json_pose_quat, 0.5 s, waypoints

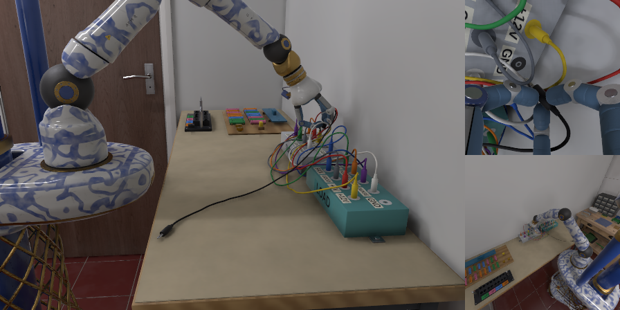R 705 137 975, 58 -1 -82, 81 -7 58, 10, tips 0 -13 132, 12 6 132, -11 5 132. Base. Camera 361 -862 1215, 8 95 -31, 100 -8 0
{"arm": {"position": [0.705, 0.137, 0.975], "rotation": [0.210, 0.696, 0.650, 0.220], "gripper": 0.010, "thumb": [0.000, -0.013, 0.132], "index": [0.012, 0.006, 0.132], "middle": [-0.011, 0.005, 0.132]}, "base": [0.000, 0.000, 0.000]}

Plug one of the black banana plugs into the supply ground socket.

{"arm": {"position": [0.711, 0.134, 0.946], "rotation": [0.232, 0.670, 0.667, 0.228], "gripper": 0.000, "thumb": [0.000, -0.009, 0.130], "index": [0.004, 0.002, 0.127], "middle": [-0.003, 0.001, 0.127]}}
